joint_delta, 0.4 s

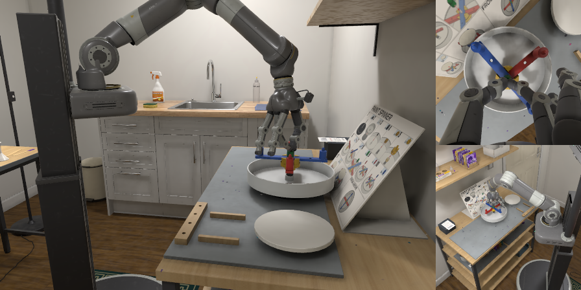R joints -2 52 -44 95 28 49 97, 588 -342 158, 6 -17 -98, -98 -21 -2, 0, tips 0 -12 175, 30 103 172, 0 5 175, -30 101 173. Torso joints 894. Base. Camera 33 -1181 416, 34 91 -25, 93 -36 -2

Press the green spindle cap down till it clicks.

R486482484503479521504518t500490500i500520486m500514503r500523484 B500500500
